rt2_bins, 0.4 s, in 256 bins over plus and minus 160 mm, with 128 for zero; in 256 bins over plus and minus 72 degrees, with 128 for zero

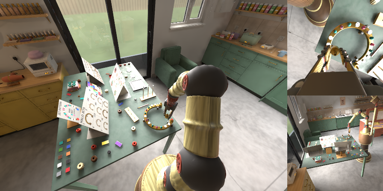R 437 -243 173, 1 1 -100, 86 51 1, 32. Base. Camera 50 156 950, 64 -28 -72, -41 -91 0

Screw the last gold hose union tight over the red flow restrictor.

0 123 79 106 128 128 119 254 128 128 128
